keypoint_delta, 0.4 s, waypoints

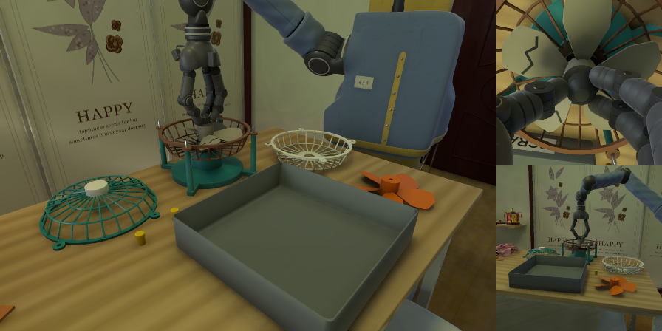R -116 219 777, 0 100 1, 60 0 80, 18, tips 0 -21 176, 15 19 178, -15 20 178. Base. Camera 384, 0 43 90, 100 1 0

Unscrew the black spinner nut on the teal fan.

R502499500527501506473501492t500515494i500489496m500490496 B500500500
